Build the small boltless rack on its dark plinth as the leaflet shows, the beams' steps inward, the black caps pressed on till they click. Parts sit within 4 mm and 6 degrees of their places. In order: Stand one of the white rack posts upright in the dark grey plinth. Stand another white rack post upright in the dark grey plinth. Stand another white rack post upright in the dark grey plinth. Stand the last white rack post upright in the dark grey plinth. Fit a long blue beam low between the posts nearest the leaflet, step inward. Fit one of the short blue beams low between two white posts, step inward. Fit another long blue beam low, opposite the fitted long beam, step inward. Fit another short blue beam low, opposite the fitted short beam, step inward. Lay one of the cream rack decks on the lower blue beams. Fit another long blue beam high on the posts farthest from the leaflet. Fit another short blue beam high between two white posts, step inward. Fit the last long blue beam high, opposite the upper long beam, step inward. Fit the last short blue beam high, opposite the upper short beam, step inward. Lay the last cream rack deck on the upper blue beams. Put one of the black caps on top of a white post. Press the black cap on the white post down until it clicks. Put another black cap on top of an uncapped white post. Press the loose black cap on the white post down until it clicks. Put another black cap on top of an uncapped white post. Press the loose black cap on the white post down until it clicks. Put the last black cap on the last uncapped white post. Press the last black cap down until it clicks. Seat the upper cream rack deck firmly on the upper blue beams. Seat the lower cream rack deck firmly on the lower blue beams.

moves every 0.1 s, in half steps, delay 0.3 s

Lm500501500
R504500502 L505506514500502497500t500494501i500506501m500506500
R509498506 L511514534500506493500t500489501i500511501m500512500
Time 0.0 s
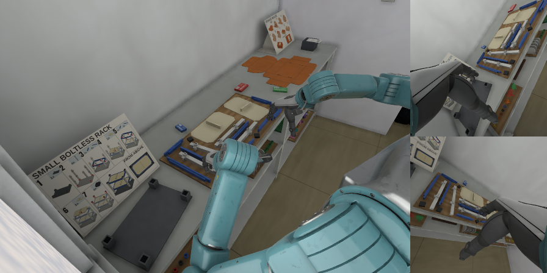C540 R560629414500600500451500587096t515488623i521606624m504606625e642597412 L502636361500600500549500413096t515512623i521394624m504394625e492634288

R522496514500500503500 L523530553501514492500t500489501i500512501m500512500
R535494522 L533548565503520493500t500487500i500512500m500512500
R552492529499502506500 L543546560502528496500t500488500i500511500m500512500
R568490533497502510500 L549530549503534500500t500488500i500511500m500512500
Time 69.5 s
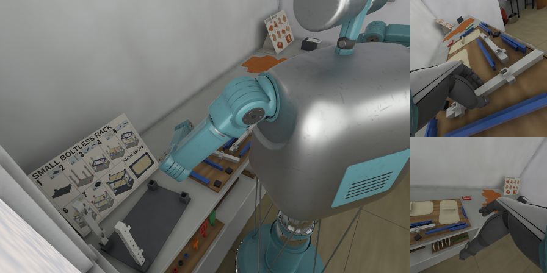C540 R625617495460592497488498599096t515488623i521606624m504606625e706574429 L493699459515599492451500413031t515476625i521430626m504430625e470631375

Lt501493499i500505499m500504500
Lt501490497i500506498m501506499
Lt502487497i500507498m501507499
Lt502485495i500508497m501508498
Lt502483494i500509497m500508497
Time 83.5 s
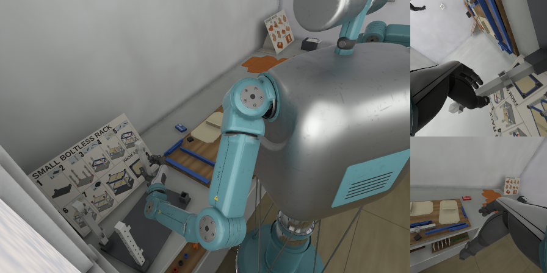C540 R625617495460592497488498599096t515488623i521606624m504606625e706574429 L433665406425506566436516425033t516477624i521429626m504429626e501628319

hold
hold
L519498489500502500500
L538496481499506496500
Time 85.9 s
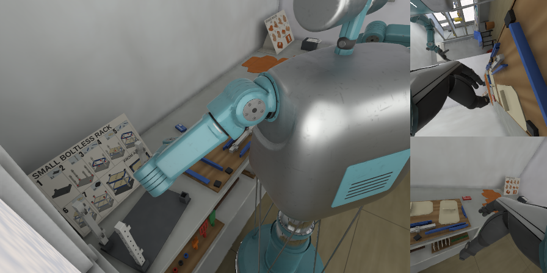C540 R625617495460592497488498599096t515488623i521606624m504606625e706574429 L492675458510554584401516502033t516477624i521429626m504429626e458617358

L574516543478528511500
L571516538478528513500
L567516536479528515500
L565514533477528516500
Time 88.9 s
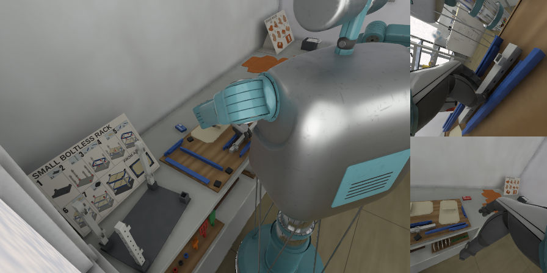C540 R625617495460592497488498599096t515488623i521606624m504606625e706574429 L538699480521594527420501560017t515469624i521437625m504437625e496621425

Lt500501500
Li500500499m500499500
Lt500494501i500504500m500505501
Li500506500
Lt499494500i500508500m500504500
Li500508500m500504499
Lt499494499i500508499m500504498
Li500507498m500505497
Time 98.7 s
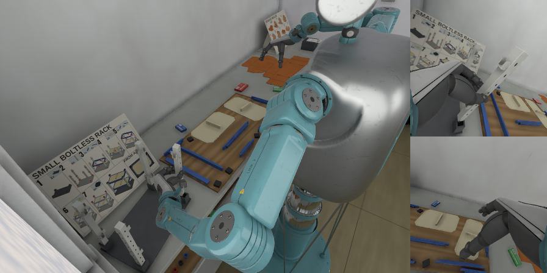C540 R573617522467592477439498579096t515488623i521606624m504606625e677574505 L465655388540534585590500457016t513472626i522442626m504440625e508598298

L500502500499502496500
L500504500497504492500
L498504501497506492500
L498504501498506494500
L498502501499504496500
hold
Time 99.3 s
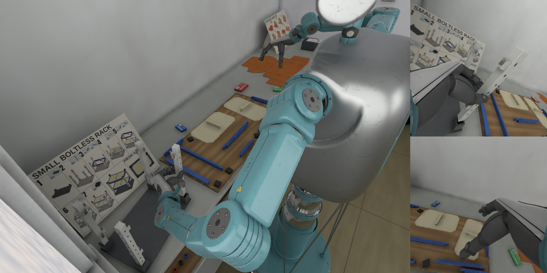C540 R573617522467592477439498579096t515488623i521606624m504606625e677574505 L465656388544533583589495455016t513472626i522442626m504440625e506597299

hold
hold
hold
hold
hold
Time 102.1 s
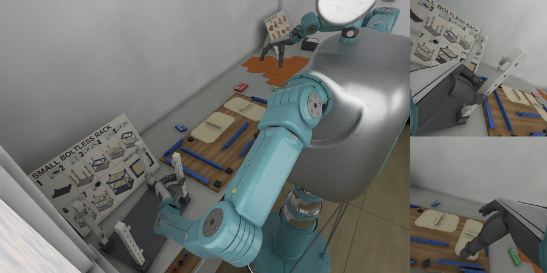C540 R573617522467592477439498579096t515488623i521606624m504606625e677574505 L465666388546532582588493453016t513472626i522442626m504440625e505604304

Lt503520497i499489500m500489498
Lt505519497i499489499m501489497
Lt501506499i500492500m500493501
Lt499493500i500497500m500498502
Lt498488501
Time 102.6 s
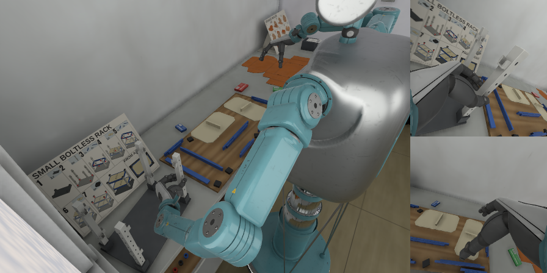C540 R573617522467592477439498579096t515488623i521606624m504606625e677574505 L465667388546533582588493453042t516488624i521432626m504430622e505604303

Lt499489501
Lm500501501
Lt500496500m500501501
hold
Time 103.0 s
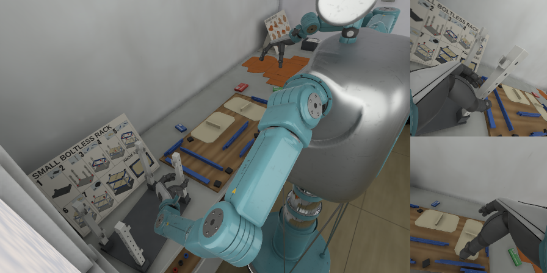C540 R573617522467592477439498579096t515488623i521606624m504606625e677574505 L465667388546533582588493453039t516482624i521428626m504428624e505604303

hold
hold
hold
hold
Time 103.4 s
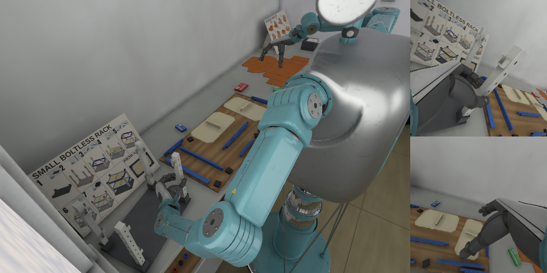C540 R573617522467592477439498579096t515488623i521606624m504606625e677574505 L465667388546533582588493453033t516477625i521429626m504429625e505604303

hold
hold
hold
hold
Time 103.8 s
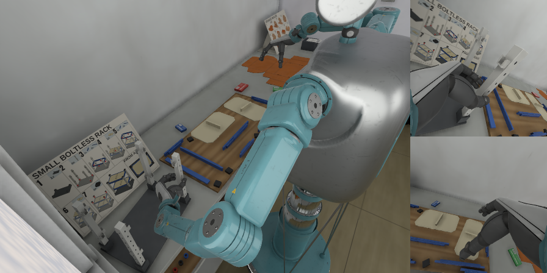C540 R573617522467592477439498579096t515488623i521606624m504606625e677574505 L465667388546533582588493453033t516476625i521429626m504429625e505604303

hold
hold
hold
hold
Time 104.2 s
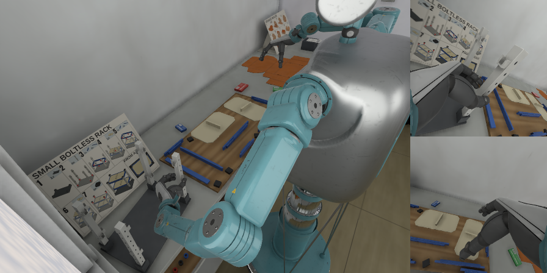C540 R573617522467592477439498579096t515488623i521606624m504606625e677574505 L465667388546533582588493453033t516476625i521429626m504429625e505604303

hold
hold
hold
hold
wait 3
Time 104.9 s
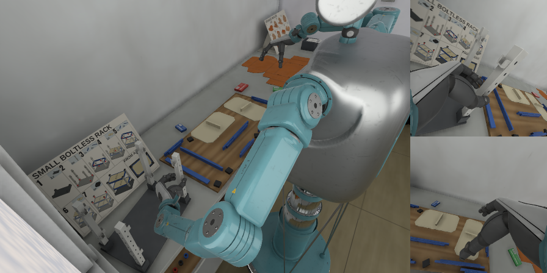C540 R573617522467592477439498579096t515488623i521606624m504606625e677574505 L465667388546533582588493453033t516476625i521429626m504429625e505604303

L495494479500500497500t499499500i500503500m500502500
L493492459499500496500t500496499i500504499
L509522450494502492500t500499500i500502500m500502500
L530556456492504489500
L558566471488506486500
L581556489483510490500
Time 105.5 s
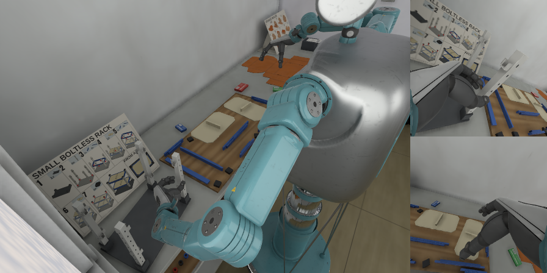C540 R573617522467592477439498579096t515488623i521606624m504606625e677574505 L465667382548532582588489453028t515474624i521432625m504430625e505601302

L596542508481512494500
L602528526483512497500
L600520542487514499500
L597516554486514500500
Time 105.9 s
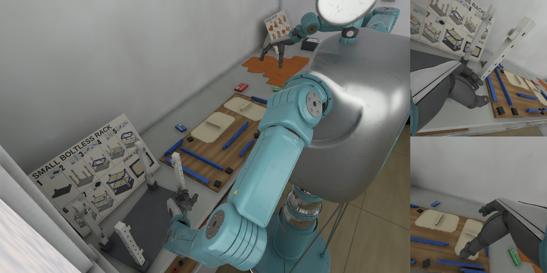C540 R573617522467592477439498579096t515488623i521606624m504606625e677574505 L481679378555537575583477450029t515475624i521431626m504431625e507602301

L591512563487514502500
L587510571486516505500
L581508580487514506500
L573506586489514508500
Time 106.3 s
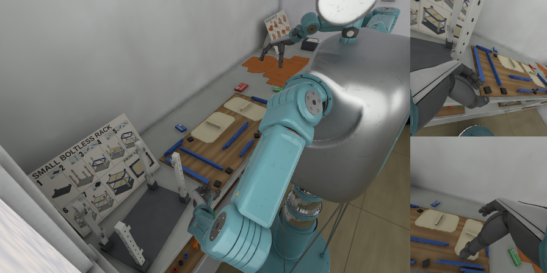C540 R573617522467592477439498579096t515488623i521606624m504606625e677574505 L501683389562544565578472445029t515475624i521431626m504431625e508603301

L566506590488514511500
L559504593488512511500
L554504597486510512500
L549504600488512514500e460548592
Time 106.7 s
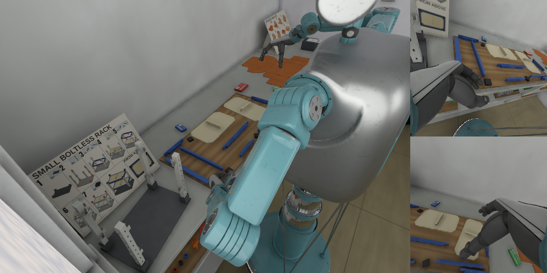C540 R573617522467592477439498579096t515488623i521606624m504606625e677574505 L517685406565553554574472439029t515475624i521431626m504431625e503610309

L544504604487512516500e468550604
L537504608487512519500
L530502611486510522500
L524502613486510525500
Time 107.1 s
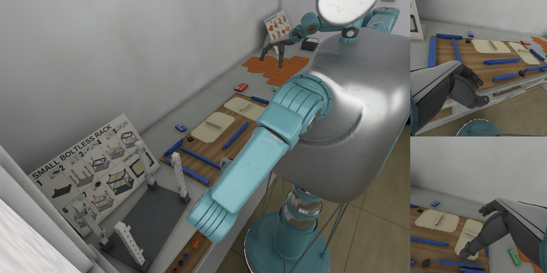C540 R573617522467592477439498579096t515488623i521606624m504606625e677574505 L528687427563564544572473436029t515475624i521431626m504431625e495620327

L518502615485510530500
L515502614484510533500e512526641
L508500612483506534500e517512642
L502496606483502534500e527502638
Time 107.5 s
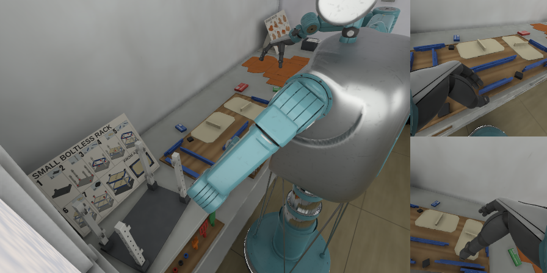C540 R573617522467592477439498579096t515488623i521606624m504606625e677574505 L533688450553578532571479433029t515475624i521431626m504431625e495630353

L497484593483500534500
L494472575481500535500
L494472561481496535500
L495480552481494533500
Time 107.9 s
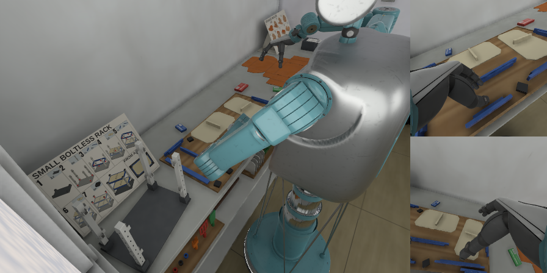C540 R573617522467592477439498579096t515488623i521606624m504606625e677574505 L533688472533592520573488433029t515475624i521431626m504431625e500631381

L498500543484492529500
L500516534485490523500
L500522524488492518500
L500516517492494513500
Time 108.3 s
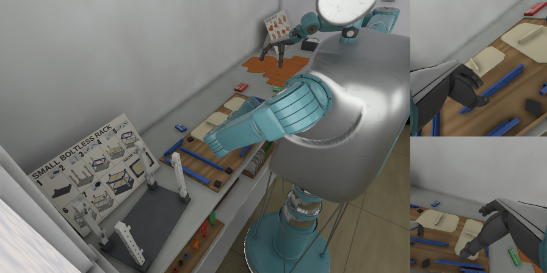C540 R573617522467592477439498579096t515488623i521606624m504606625e677574505 L531684482510599508577497436029t515475624i521431626m504431625e508627400

L501510509496496508500
L501506504498498504500
hold
L500500500
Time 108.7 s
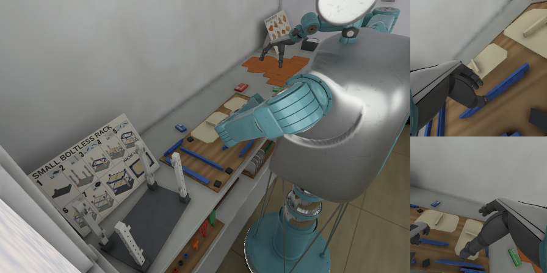C540 R573617522467592477439498579096t515488623i521606624m504606625e677574505 L531688486500600501580500440029t515475624i521431626m504431625e516626407

hold
hold
L500518500
L499534498
L499542498e514504502
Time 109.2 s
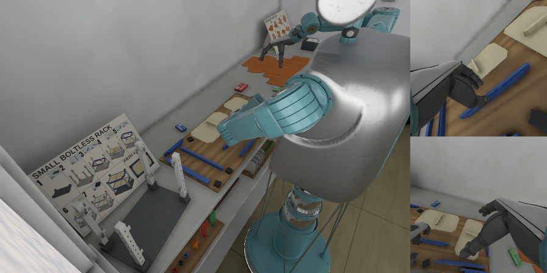C540 R573617522467592477439498579096t515488623i521606624m504606625e677574505 L531688486499600501580501440029t515475624i521431626m504431625e516626407

L500540500499500498500e513502505
L500532500
L502524499
L500512500
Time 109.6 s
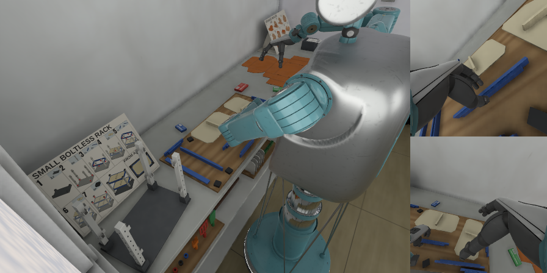C540 R573617522467592477439498579096t515488623i521606624m504606625e677574505 L530697486500600500580500440029t515475624i521431626m504431625e519627408

L500506500
hold
L500502500
hold
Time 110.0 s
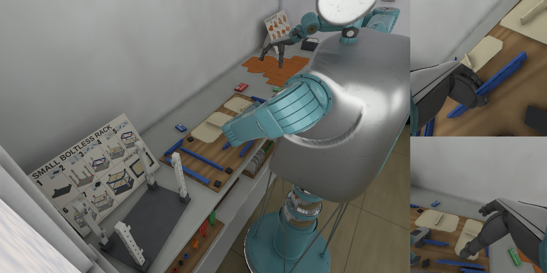C540 R573617522467592477439498579096t515488623i521606624m504606625e677574505 L530699486500600500580500440029t515475624i521431626m504431625e521628408

hold
hold
Lt500491500i500511500m500511500
hold
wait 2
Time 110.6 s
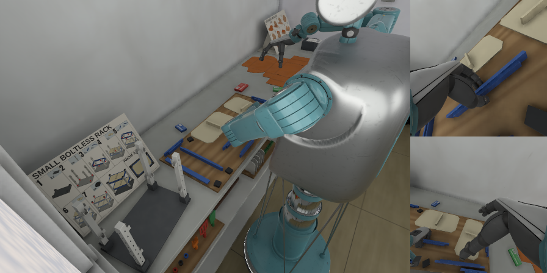C540 R573617522467592477439498579096t515488623i521606624m504606625e677574505 L530699486500600500580500440027t515474625i521432626m504432626e521628408

Lt500496499i500502499m500502499
Lt499494499i500503498m500503499
Lt499492498i500504497m500504498
Lt499490498i500505498m500505499
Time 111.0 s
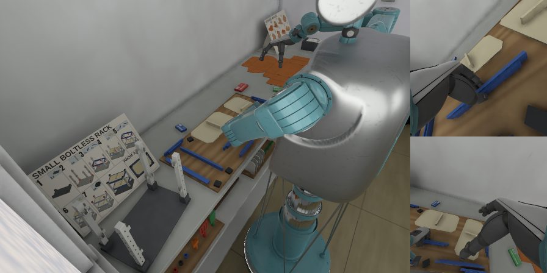C540 R573617522467592477439498579096t515488623i521606624m504606625e677574505 L530699486500600500580500440012t515468625i521441626m504441626e521628408

Lt499489497i500506498m500505498
Lt500488497i499506499m500505498
hold
hold
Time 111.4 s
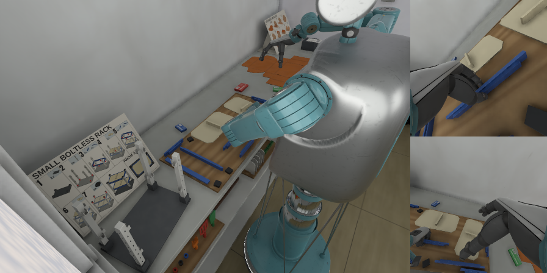C540 R573617522467592477439498579096t515488623i521606624m504606625e677574505 L530699486500600500580500440011t515467625i522441625m504441626e521628408

L500484500
L500468500
L500460500
L500460500
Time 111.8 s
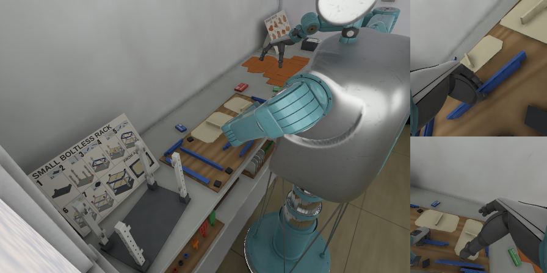C540 R573617522467592477439498579096t515488623i521606624m504606625e677574505 L531698486500600500580500440010t515467625i521441625m504441626e520628407

L500474500
L500490500
hold
hold
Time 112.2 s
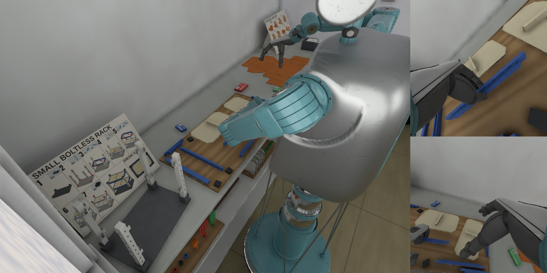C540 R573617522467592477439498579096t515488623i521606624m504606625e677574505 L531691486500600500580500440010t515467625i521441625m504441626e517626407

L487478495
L470454489
L450438484502498499500e442478480
L433436481502496499500e434474476
L416446481502496499500e434474469
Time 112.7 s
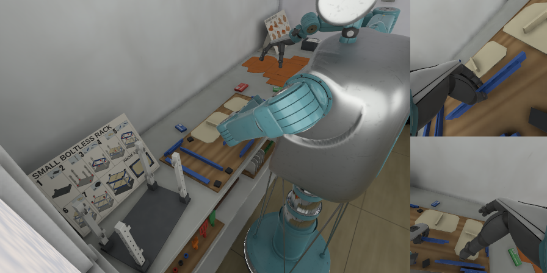C540 R573617522467592477439498579096t515488623i521606624m504606625e677574505 L529688485500600500580500440010t515467625i521441625m504441626e513625406

L401460482e437476463
L393470477502498499500e440476457
L393474473502496499500e444476452
L395476466e449476448
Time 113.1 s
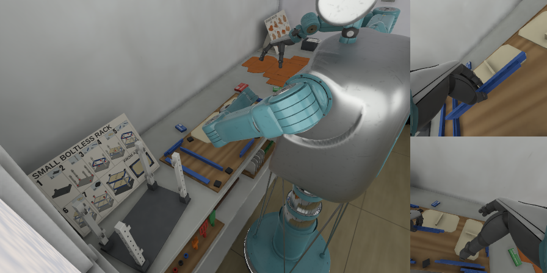C540 R573617522467592477439498579096t515488623i521606624m504606625e677574505 L511675481501600502582500442010t515467625i521441625m504441626e500620399

L398476460e451476444
L400476456e453474440
L399478451e458474441
L399478451497500500500e462472443
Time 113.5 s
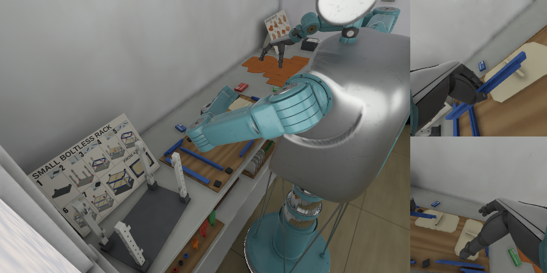C540 R573617522467592477439498579096t515488623i521606624m504606625e677574505 L492670475501600502583500443010t515467625i521441625m504441626e489615388

L401480447496500501500e467472447
L403482446492502503500e473470451
L405484445489506505500e476468456
L406484444486508505500
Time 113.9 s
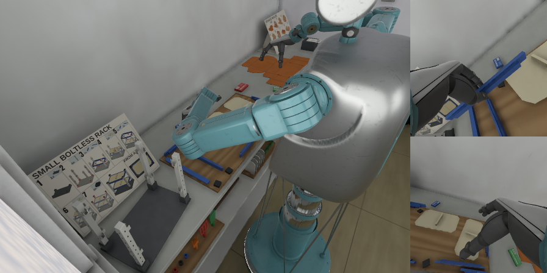C540 R573617521467592477439498579096t515488623i521606624m504606625e677574505 L471666465502600501582499443010t515467625i521441625m504441626e480609376

L407486441485508503500
L409486437485506503500
L411486433485504503500
L414486431486500500500
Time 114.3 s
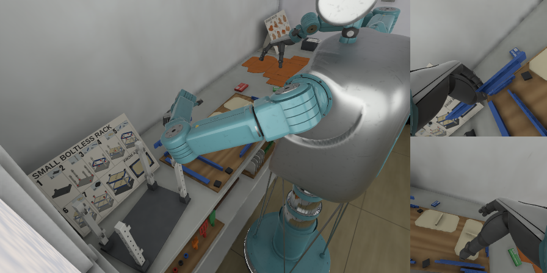C540 R573617522467592477439498579096t515488623i521606624m504606625e677574505 L451662453499600493580497440010t515467625i521441625m504441626e476603368

L416488430489498498500e490474475
L418488426492496499500e492474471
L421488419496494498500
L426488415500490497500
